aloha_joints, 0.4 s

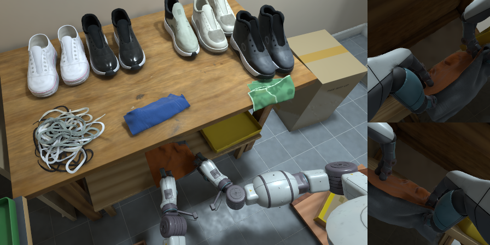R joints 80 30 -81 106 -43 -66 93, 763 48 367, 67 10 -73, 73 10 68, 11, tips 23 45 151, 30 71 152, 6 81 153. L joints 37 28 -14 111 -10 -18 35, 765 210 368, 66 -13 -74, -73 15 -67, 25, tips 21 -33 153, 30 -75 155, 6 -82 154. Torso joints 90. Base. Camera 342 345 1495, 50 -25 -83, -43 -90 1
[0.650, 0.487, -0.245, 1.940, -0.170, -0.316, 0.608, 0.21, 0.021, -0.033, 0.153, 0.030, -0.075, 0.155, 0.006, -0.082, 0.154, 1.396, 0.528, -1.413, 1.854, -0.754, -1.153, 1.617, 0.09, 0.023, 0.045, 0.151, 0.030, 0.071, 0.152, 0.006, 0.081, 0.153, 0.090, 0.000, 0.000, 0.000]

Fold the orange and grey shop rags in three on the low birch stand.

[0.598, 0.396, -0.176, 1.916, -0.246, -0.169, 0.590, 0.19, 0.021, -0.033, 0.153, 0.030, -0.069, 0.155, 0.006, -0.081, 0.154, 1.369, 0.521, -1.427, 1.827, -0.913, -1.168, 1.696, 0.00, 0.023, 0.054, 0.148, 0.029, 0.067, 0.151, 0.006, 0.080, 0.153, 0.089, 0.000, 0.000, 0.000]
